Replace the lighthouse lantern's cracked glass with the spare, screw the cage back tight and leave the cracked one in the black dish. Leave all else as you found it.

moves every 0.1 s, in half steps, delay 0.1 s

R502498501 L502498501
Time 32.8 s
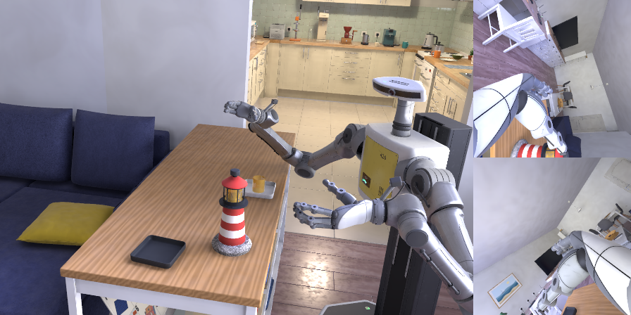C521 R514621692486487402407467517104t509490633i525612635m507613635r489613631e597701756 L558625512426483565567466566104t509510633i525388635m506387635r489387631e671688490

R502496501 L502496501
R502488501e498490499 L502488501e498490499
R503478500e500480497 L504478501e499480502
R504468501e500470497 L504468501e499470502
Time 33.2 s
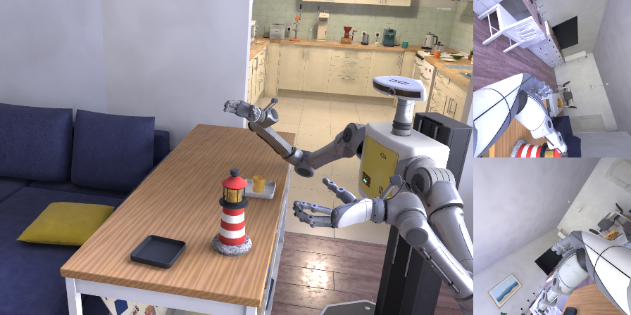C521 R514618692486487402407467517104t509490633i525612635m507613635r489613631e597699756 L557623512426483565567466566104t509510633i525388635m506387635r489387631e671686490

R503460502e498462499 L502460501e498462499
R502452501e496454502 L502450501e495454496
R502446501e495450504 L502446501e496450495
R502450501e496452502 L502450501e498452496
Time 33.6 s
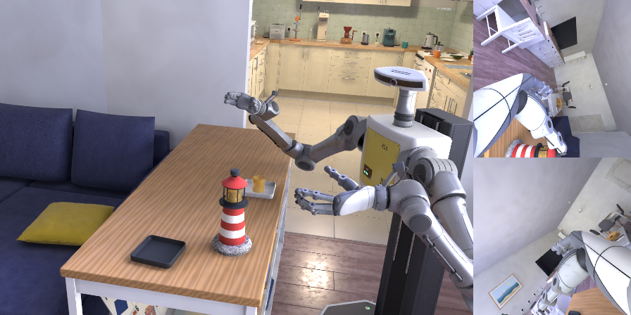C521 R514608692486487402407467517104t509490633i525612635m507613635r489613631e596689757 L557613512426483565567466566104t509510633i525388635m506387635r489387631e671676490

R502454501e498456499 L503454500e498456499
R503458500e500460497 L504458501e499460502
R504456501e498460499 L503458502e499458502
R503456502e498458499 L502456501e498458499
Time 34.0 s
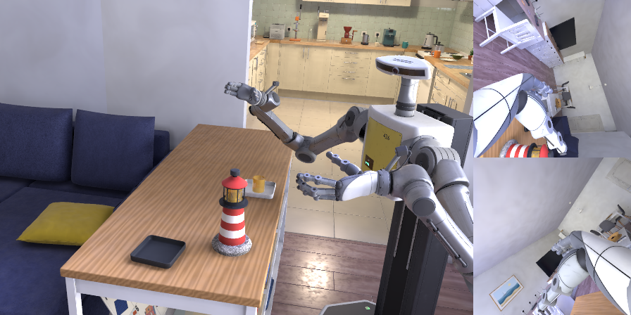C521 R514599692486487402407467517104t509490633i525612635m507613635r489613631e596680757 L558603512426483565567466566104t509510633i525388635m506387635r489387631e671666489

R502456501e497456500 L502454501e497456498
R502458501e498460499 L502456501e497460500
R502458501e498460499 L503458500e497460500
R502458501e498460499 L503460500e500460500
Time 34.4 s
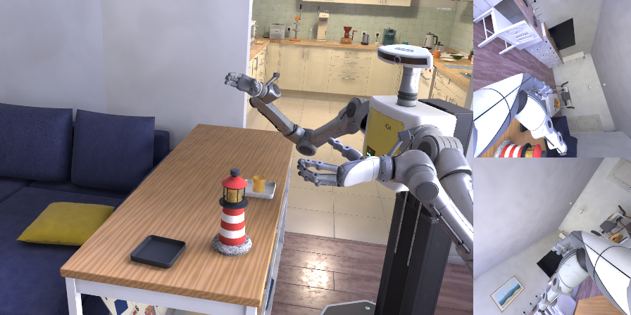C521 R514590692486487402407467517104t509490633i525612635m507613635r489613631e596670757 L557594512426483565567466566104t509510633i525388635m506387635r489387631e671657489

R504456501e498460499 L503458502e500458500
R504456501e498460499 L503456502e497458500
R502458501e498460499 L503456500e497458500
R502460501e498460499 L503458500e497460500
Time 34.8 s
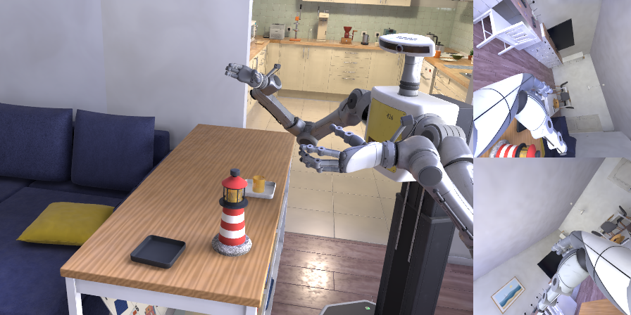C521 R514580692486487402407467517104t509490633i525612635m507613635r489613631e596661757 L558585511426483565567466566104t509510633i525388635m506387635r489387631e671648489

R502460501e500462497 L502460501e499462502
R504456501e498458499 L503458502e497458500
R504458501e498460499 L503458502e500460500
R503458502e498460499 L503458502e498460499
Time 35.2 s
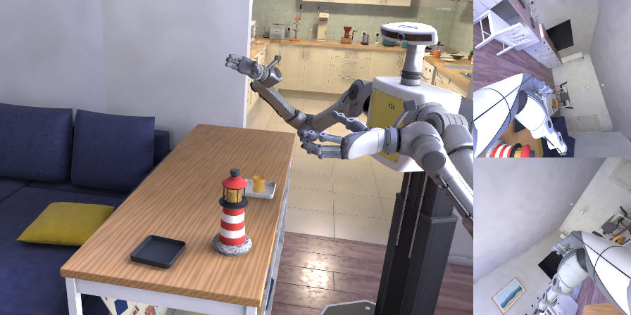C521 R514572692486487402407467517104t509490633i525612635m507613635r489613631e596653757 L558576512426483565567466566104t509510633i525388635m506387635r489387631e671639489

R502460501e498462496 L502460501e497460500
R502464501e499466494 L502464501e500464503
R503474500e503472492 L503474500e501472506
R503486500e502484494 L503484500e499486504
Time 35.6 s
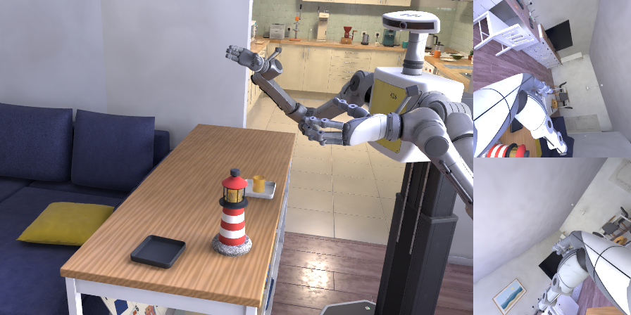C521 R514565692486487402407467517104t509490633i525612635m507613635r489613631e597645756 L557569512426483565567465566104t509510633i525388635m506387635r489387631e671632490

Le497494500
hold
hold
R503496502
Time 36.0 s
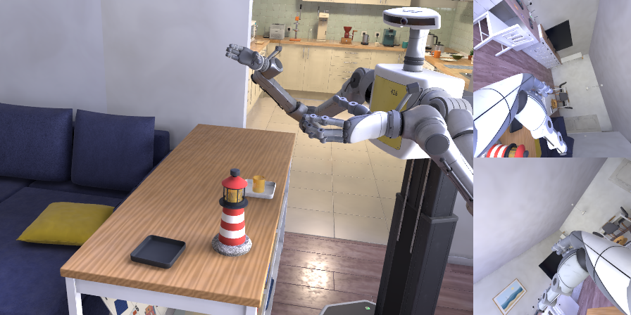C521 R514564691486487402407467517104t509490633i525612635m507613635r489613631e597645756 L557569511426483565567466566104t509510633i525388635m506387635r489387631e671631490

hold
B502501500
B511506501
B525512503
B536518504
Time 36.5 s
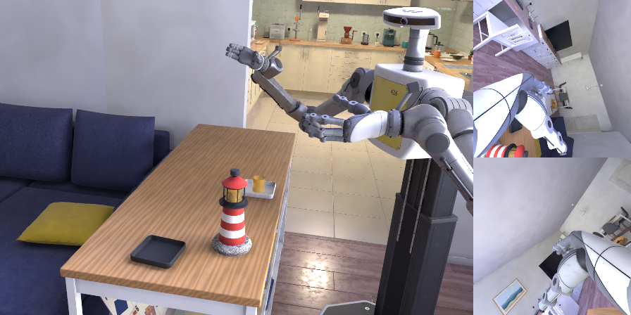C521 R512564690487487402407467517104t509490633i525612635m507613635r489613631e592644752 L556567510426483565567466566104t509510633i525388635m506387635r489387631e667631487

B542521504
L494506491 B541520504
B535517504
B522511503
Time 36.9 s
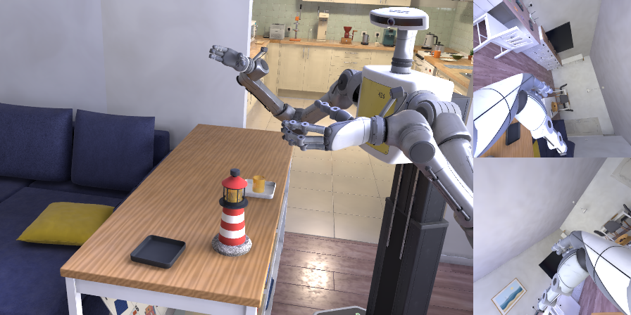C521 R494565673488488401407468516104t509490633i525612635m507613635r489613631e576644739 L540570494425483564566465567104t509510633i525388635m506387635r489387631e655631474

hold
hold
hold
hold
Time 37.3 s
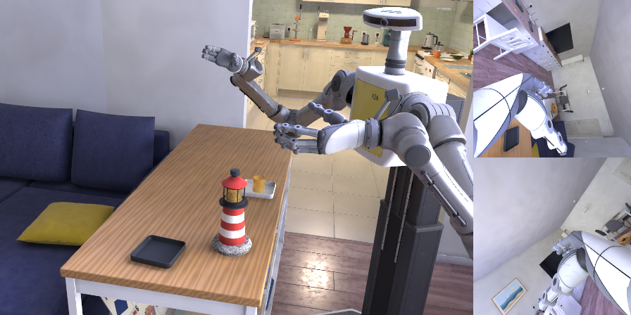C521 R494563672488487402407467515104t509490633i525612635m507613635r489613631e575644737 L541568493425482564566466567104t509510633i525388635m506387635r489387631e654631473

hold
hold
hold
hold
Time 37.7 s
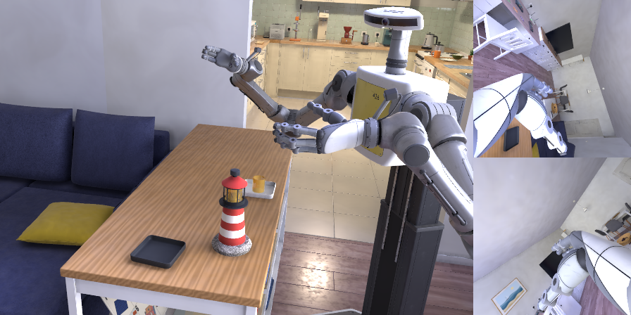C521 R491564671488488401407467515104t509490633i525612635m507613635r489613631e574644737 L539569492425483564566465567104t509510633i525388635m506387635r489387631e654631473

hold
hold
hold
L497500500
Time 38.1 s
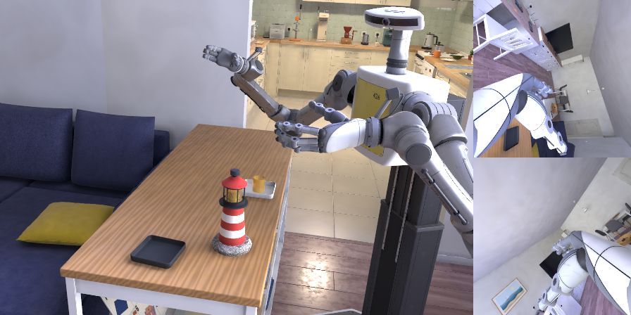C521 R493564672488487402407467515104t509490633i525612635m507613635r489613631e575644737 L540568492425483564566466567104t509510633i525388635m506387635r489387631e654631473

L493498507500502503500
L483498513
L474500518501504506500
L465498524501506508500e468504499
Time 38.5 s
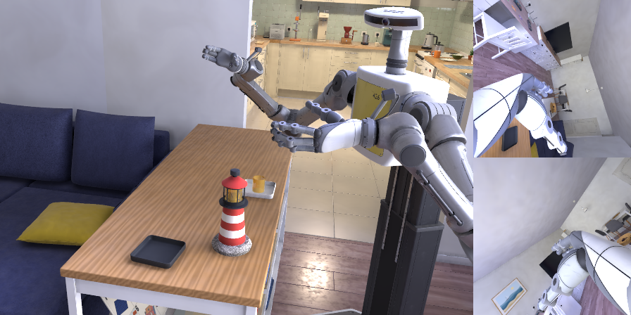C521 R492564671488487401407467515104t509490633i525612635m507613635r489613631e575644737 L536569494426481565567466566104t509510633i525388635m506387635r489387631e650632473

L458500531501508508500e461500499
L449498540501508508500e451502499
L442498549502510511500e442502502
L438498561501510513500e433500503
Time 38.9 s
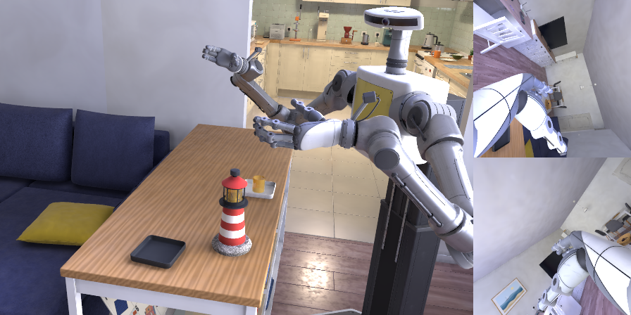C521 R492564671488487401407467515104t509490633i525612635m507613635r489613631e575644737 L526568502432476569573471561104t509510633i525388635m506387635r489387631e640632473

L434498573501512513500e428498504
L429496587498514513500e420492504
L429496602497516515500e415486508
L431498615495518516500e410484511
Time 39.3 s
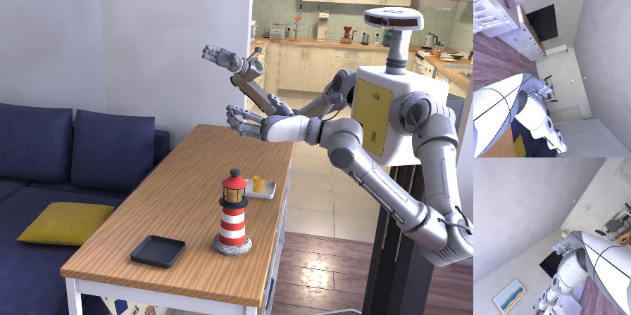C521 R492564671488487402407467515104t509490633i525612635m507613635r489613631e575644737 L511568519442470576582479554104t509510633i525388635m506387635r489387631e623631475

L436498629493520517500e405478515
L444498642490520517500e403470518
L454502655488522521500e402462523
L466508666485524521500e401454524
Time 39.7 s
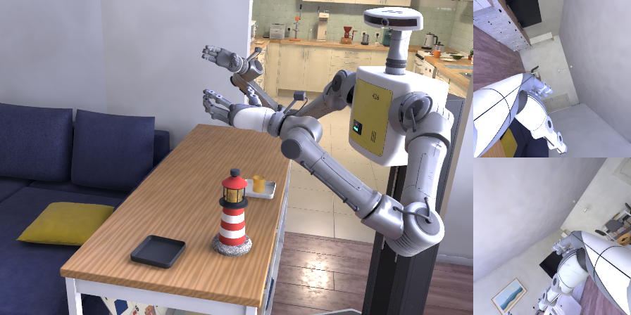C521 R492564671488487402407467515104t509490633i525612635m507613635r489613631e575644737 L498567549459467585591494541104t509510633i525388635m506387635r489387631e603625479

L480514671482526521500e401442527
L493522673481528523500e403434531
L508532669477528525500
L525542664474530526500
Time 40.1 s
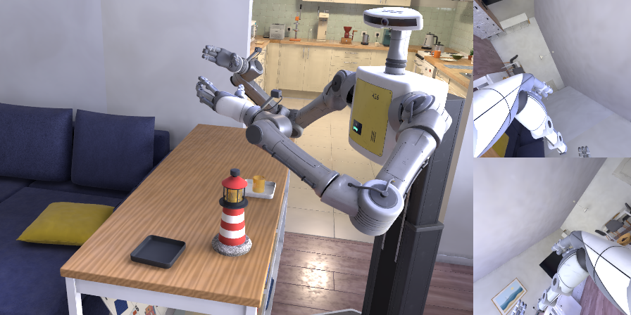C521 R492564672488487402407467515104t509490633i525612635m507613635r489613631e575644737 L495572586483473595597515522104t509510633i525388635m506387635r489387631e582614487

L538554651471532526500
L547566633468532526500e425404545
L554578613466534527500e433394545
L559586590466536527500e439392550
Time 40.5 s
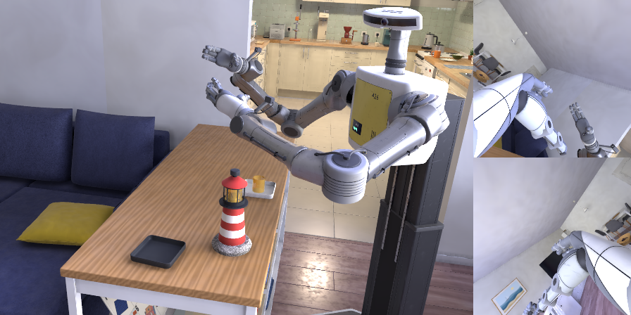C521 R492564672488487402407467515104t509490633i525612635m507613635r489613631e575644737 L504586618509493599593536494104t509510633i525388635m506387635r489387631e566596497

L560592561464536526500e448388551
L557594534461534526500e454388556
L547586517457534538500e461386563
L536574504454536553500e466382574
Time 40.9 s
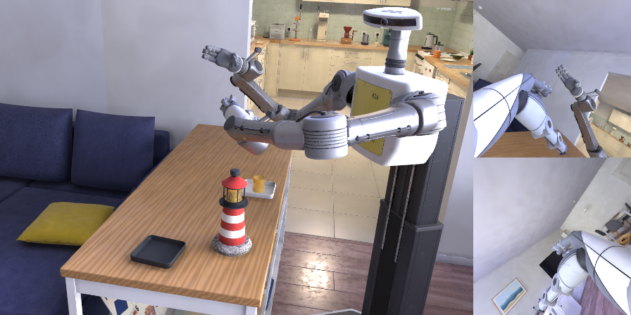C521 R492564672488487402407467515104t509490633i525612635m507613635r489613631e575644737 L517607630532522592578548461104t509510633i525388635m506387635r489387631e557575508

L522566486451538561500e473376584
L509556467451538561500e483382584
L500546448452538556500e494390582
L492532433455538551500e502398583
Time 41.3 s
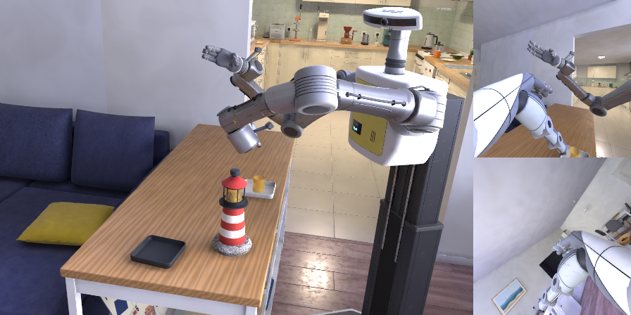C521 R492564672488487402407467515104t509490633i525612635m507613635r489613631e575644737 L521623625535565568539556427104t509510633i525388635m506387635r489387631e554551523

L485516422456536547500e508408577
L480500419457534543500e514416572
L477488416459532537500e518426570
L476478418462528532500e519436566
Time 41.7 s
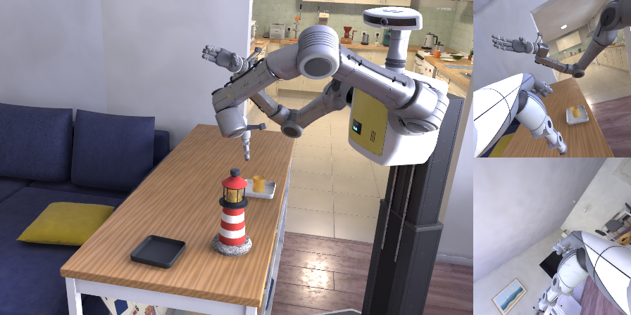C521 R492564672488487402407467515104t509490633i525612635m507613635r489613631e575644737 L516627607521591536501537407104t509510633i525388635m506387635r489387631e558532537

L476470424466526527500e519446559
L479466430469522522500e518454553
L483464438474518518500e516464546
L488466449479514515500e513472537
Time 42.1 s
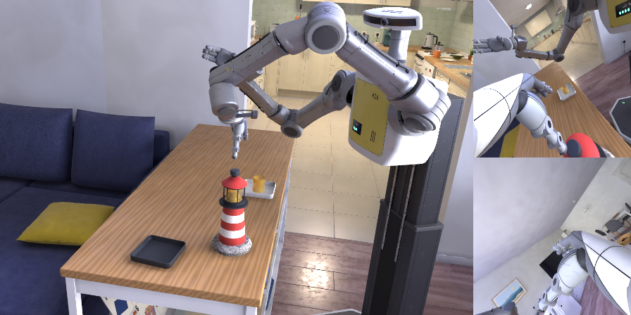C521 R492564672488487402407467515104t509490633i525612635m507613635r489613631e575644737 L510621591507599512480513403104t509510633i525388635m506387635r489387631e563521547

L492472460482512511500e510480530
L496480472487508508500
L497486483492504504500
hold
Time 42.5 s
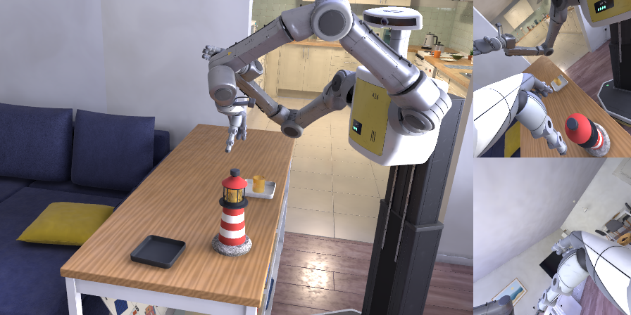C521 R492564672488487402407467515104t509490633i525612635m507613635r489613631e575644737 L507616583500600501472501404104t509510633i525388635m506387635r489387631e566517550

hold
hold
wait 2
L507496497
hold
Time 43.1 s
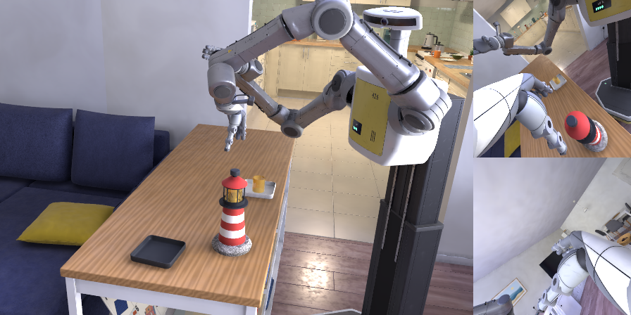C521 R492564672488487402407467515104t509490633i525612635m507613635r489613631e575644737 L507616582500600500472500404104t509510633i525388635m506387635r489387631e566517551

hold
hold
R505514489503500500500t500503501i500497501m500497500r500497500 L504510498t500497501i500503501m500503500r500503500
R508532479505500496500t500505501m500498500r500496500 L506524499t501494501i500506501m500507500r500507500
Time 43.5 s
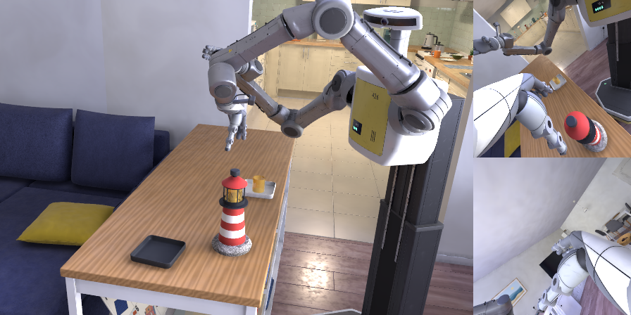C521 R492564672488488401407467515104t509490633i525612635m507613635r489613631e575645737 L507616582500600500472500404104t509510633i525388635m506387635r489387631e566517551

R512552467509500494500t500518504i499490503m500495501 L506540499t501491500i500509500m500509500r500509500
R515566456512498494500t500501500i500499500m500498500 L506548499t502490500i500510500m500510500r500510500
R514578451512498494500t499505501i500499500m500498500 L506542499t502491499i500509499m500510500r500510500
R514584446513498492500t499516501i500494501m500495500 L504528498t502491500i500509500m500511500r500511500
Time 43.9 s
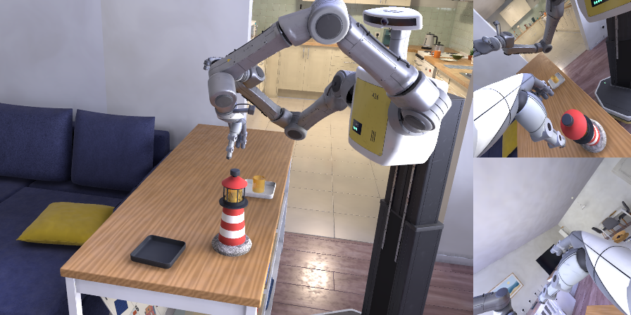C521 R494577664488495401405470513092t510499635i524606637m506608636r489609631e581649736 L508625582500600500472500404083t511498634i525400636m506399635r489399631e562522550

R516586447514498491500t499495499i500502499m500501500 L504514498t502490500i500510500m500511500r500511500
R518586449516498492500t498497499i500498500m500499500 Lt502490500i500510500m500511500r500511500
R516586447515498493500t498486497i500506499m500503500 Lt502489500i500511500m500510500r500510500
R516584447515498493500i500503499 Lt501496500i500504500m500505500r500505500
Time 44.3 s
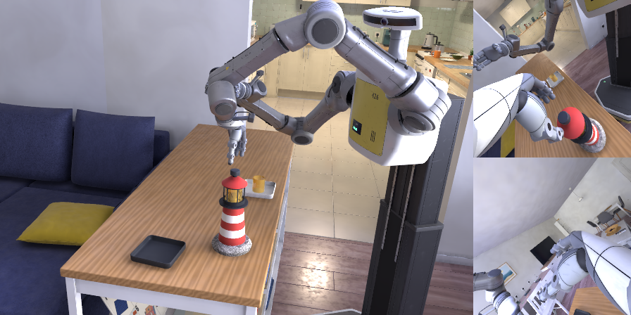C521 R497597653489505401404475509090t510500636i525605636m506607636r489609631e587654734 L508628582500600500472500404057t513486634i525413636m506413635r489413631e562523550

R514586446514498491500 Lt500497500i500504500m500503500r500503500
R514586446514498491500 Lt500499500
R514586446516498492500 Lt501488499i500509499m500504499
R516586447516500492500 Lt500499500i500501500m500501500
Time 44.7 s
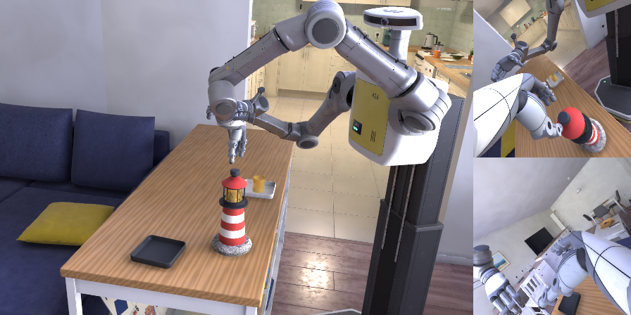C521 R499617641491515402402481506099t509493634i525608635m506609636r489609631e591657732 L508628582500600500472500404047t513481634i525418636m506418635r489417631e562523550

R516586447516500492500 Lt500501500
R516586447516498492500
R513584448514498491500e502524470
R513584448514498491500e501526464
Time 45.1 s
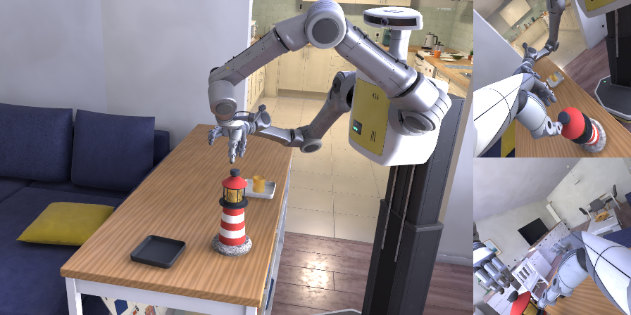C521 R502637630494526404401487503099t509493634i525608635m506609636r489609631e592661727 L508628582500600500472500404045t514480634i525419636m506419635r489417631e562523550

R514586446516498492500e503526462
R514586446516498492500
R515586449516500492500
R515586449515500493500
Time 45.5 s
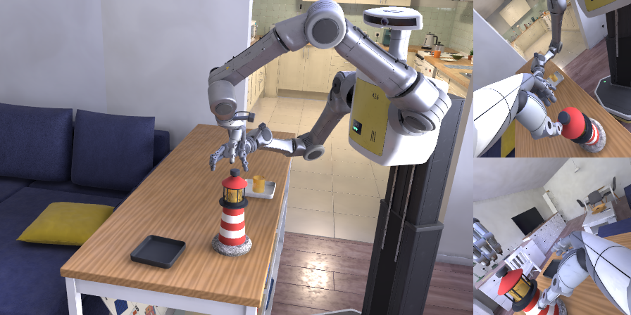C521 R504656618497536407400493501099t509493634i525608635m506609636r489609631e594667719 L508628582500600500472500404045t514480634i525419636m506419635r489417631e562523550

R514580451513498492500
R512572452513498492500e500522456
R510558463512500494500e502520460
R509540474508500496500e500512473
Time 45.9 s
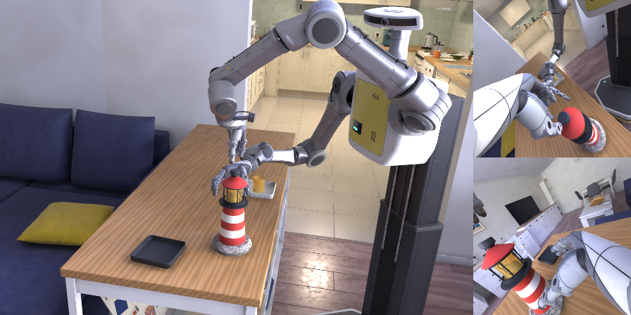C521 R507674608500544410400499499099t509493634i525608635m506609636r489609631e595671710 L508628582500600500472500404045t514480634i525419636m506419635r489417631e562523550

R508520486 L504498498
hold
hold
hold
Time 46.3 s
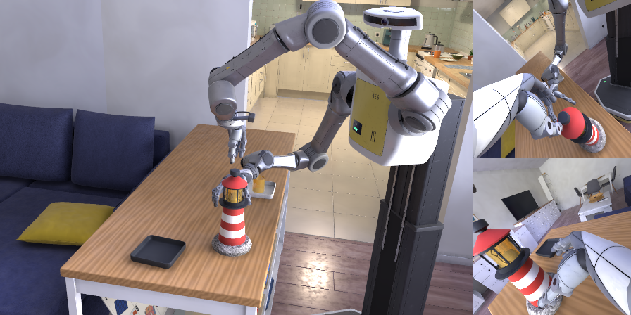C521 R507678606501546411400500499099t509493634i525608635m506609636r489609631e595672709 L508628582500600500472500404045t514480634i525419636m506419635r489417631e562523550

hold
hold
hold
R502496497 L502498497
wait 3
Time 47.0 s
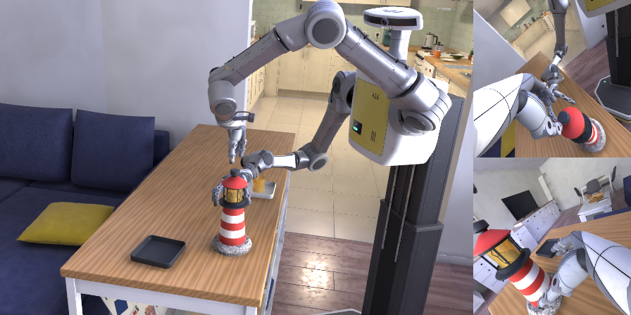C521 R507678605501547411400500499099t509493634i525608635m506609636r489609631e595672709 L508628582500600500472500404045t514480634i525419636m506419635r489417631e562523550

R505504484 L503516500
R505512466 L503532500
R504522444 L504542498
R503526428 L504544498e480532508
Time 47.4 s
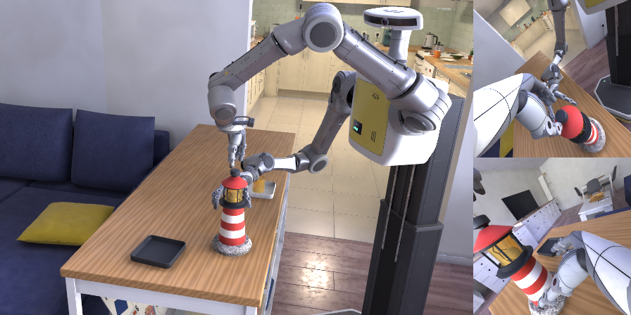C521 R507681599501546411400500499099t509493634i525608635m506609636r489609631e594674703 L508634582500600500472500404045t514480634i525419636m506419635r489417631e559526550

R505522429 L504540498e481530509
R503514441 L503528500e486524502
R505508452 L504514501e491516499
R504506464 Le494510498
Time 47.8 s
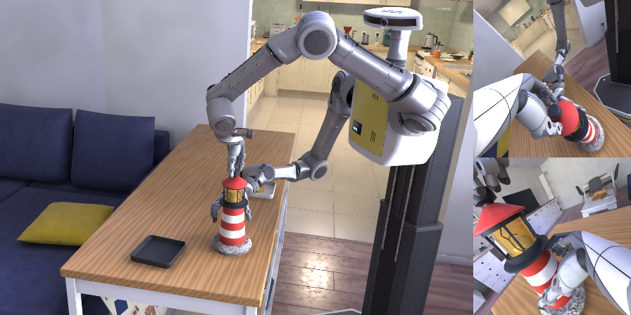C521 R507685585501546411400500499099t509493634i525608635m506609636r489609631e593677691 L508641582500600500472500404045t514480634i525419636m506419635r489417631e557530551

R502500480
R503498492
hold
hold
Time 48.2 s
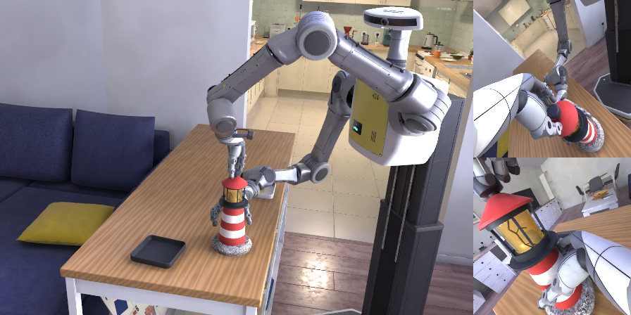C521 R508685583501547411400500499099t509493634i525608635m506609636r489609631e593678689 L508641582500600500472500404045t514480634i525419636m506419635r489417631e557530551

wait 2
Rt500503500i500496500m500498500r500497500 L503498500t500498501i500504500m500503500r500504500
Rt501504500i500495500m500496500r500495500 Lt501496501i500505500m500505500r500505500
Ri500495500r500495500 L502498501t501496500i500505500m500505500r500505500
Rt501503500i500495500m500496500r500495500 Lt501495500i500505500m500505500r500505500
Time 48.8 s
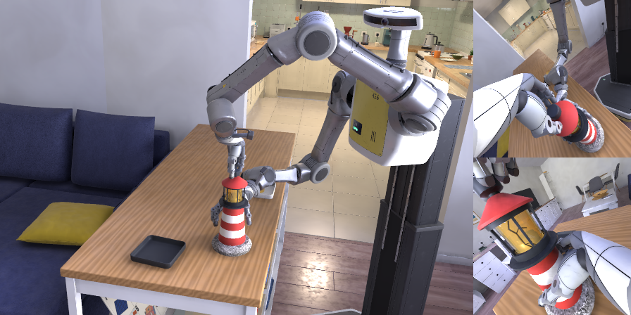C521 R508685583501547411400500499091t510497634i524603635m506605636r489605631e593678689 L508641582500600500472500404037t514477634i525424636m506423635r489422631e557530551

Rt501504500i500495500m500496500r500495500 Lt501495500i500505500m500505500r500505500
Ri500495500m500496500r500495500 Li500506500m500505500r500505500
Rt501503500i500495500m500496500r500495500 Lt501496500i500506500m500505500r500505500
Rt501504500i500495500m500496500r500495500 Lt501495500i500501500m500505500r500505500
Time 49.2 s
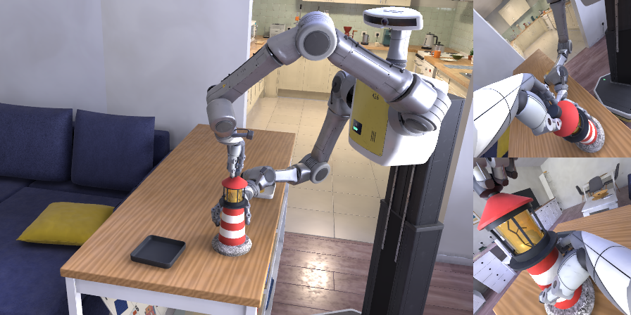C521 R508685583501547411400500499081t511501634i524596635m506600636r489598631e593678689 L508641583500600500472500404027t515472634i525429636m506429635r489429631e557530551

Ri500495500m500496500r500495500 L502498497t500499500i500502500m500501500r500505500
Rt501504500i500495500m500495500r500499500 Lt501487496i499509497m500503498r500505500
Rt500499500i500501500m500495500 Lt502477492i498516495m500506497
Rt500501500i501500500m500500499 Lt502476492i498517495m500508497
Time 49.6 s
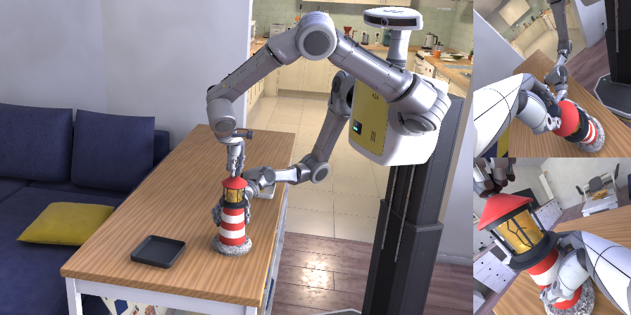C521 R507685583501547411400500499075t511503634i525594635m506596636r489596631e593678689 L507641582500600500472500404024t515469634i525429636m506430635r489435631e557530551

Rt501514500i500492500m500497499r500498500 Lt502476492m500508497r500502500
Rt502529498i499484499m500493499r500496500 Lt502476492i498518494
R503498500t502538495i498479498m500489499r500494500 Lt502476492m500509497
Rt502537495 Lt502475492
Rt502538494i499477497m500487498r500494500 Lt502473490i497519493
Rt502538494 Lt503469488i497521492m500510496
Rt502538494 Lt503467487i497522492m499511496
Rt502538494m500488499r500493500 Lt503468487
Rt502538494 Lt503468487
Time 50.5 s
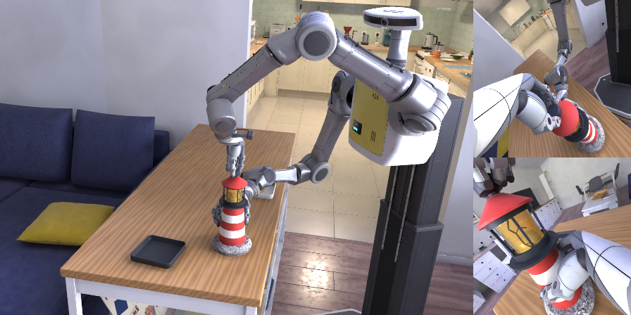C521 R508685583501547412400500499071t511506634i526592635m507595635r489595631e593678689 L507641582500600500472500404022t515468634i526430636m506431635r489437631e557530551

Rt502538494 Lt503468487
Rt502538495 Lt503468488
Rt502538495r500494500 Lt503468487
Rt502538495i498478498 Lt503468487
Rt502538494 Lt503468487
Rt502538494 Lt503468487
Rt502538494 Lt503468487
Rt502538494 L503498500500494500500t503468487
Rt502538494 L503498500500484500500t503468487
Rt502538494i498478497 L504498498500468500500t502468487
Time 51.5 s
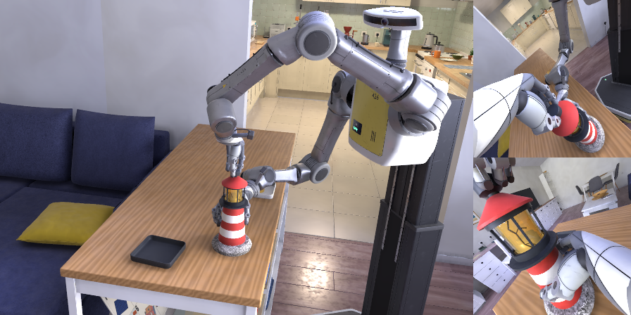C521 R508685583501547412400500499071t511506634i525592636m507595635r489595631e593678689 L507641582500600500477500403022t515468634i526430636m506431635r489437631e557530550

Rt502538494 L504498498499450502500t502468487
Rt502538494 L503498500499428502500t502468487i496522491
Rt502538494 L503498500500404500500t502468487
Rt502538494 L503498500500392500500t502468487m501510496
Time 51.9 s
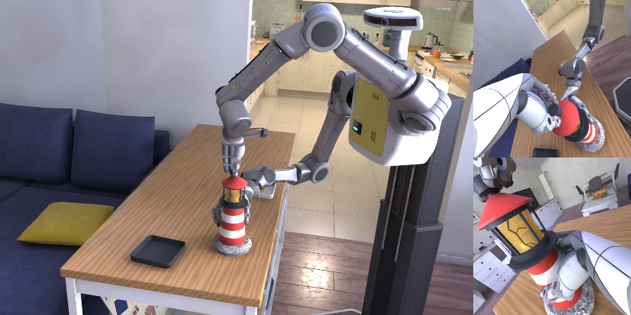C521 R508685583501547412400500499071t511506634i525592635m507595635r489595631e593678689 L507641582500600500529500404022t515469634i526430636m506431635r489437631e562522548

Rt502538494 L503498500500390500500t502468487i496522492m501509496
Rt502538494 L502498501502392501500t502468487
Rt502538494 L502498501499392502500t502467487e507502453
Rt502538494 L504498498500392500500t503467487e494518461
